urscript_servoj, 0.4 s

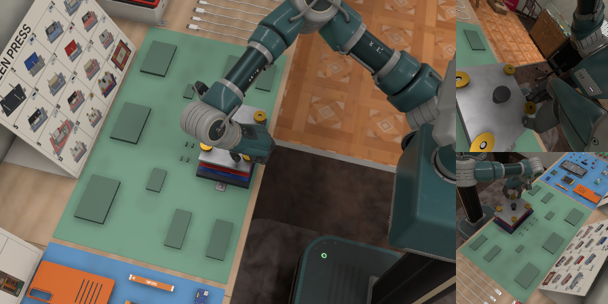R joints 115 18 -113 93 -45 105 35, 424 -42 86, 0 1 -100, -85 -53 0, 37, tips 15 20 125, 24 73 125, 6 73 125, -10 40 66, -21 39 59. Torso joints 590. Base. Camera 351 498 1051, 11 -48 -87, -97 -26 2
servoj([2.0001, 0.3132, -1.9751, 1.6175, -0.7939, 1.8400, 0.6104])
rq_move(156)
set_thumb([0.015, 0.020, 0.125])
set_index([0.024, 0.073, 0.125])
set_middle([0.006, 0.073, 0.125])
set_ring([-0.010, 0.040, 0.066])
set_little([-0.021, 0.039, 0.059])
set_torso([0.590])
set_base([0.000, 0.000, 0.0000])

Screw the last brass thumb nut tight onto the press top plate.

servoj([2.1545, 0.2189, -2.0473, 1.8491, -1.1126, 1.7941, -0.0680])
rq_move(155)
set_middle([0.006, 0.073, 0.126])
set_ring([-0.010, 0.040, 0.065])
set_little([-0.022, 0.039, 0.059])
set_base([0.000, 0.000, -0.0001])
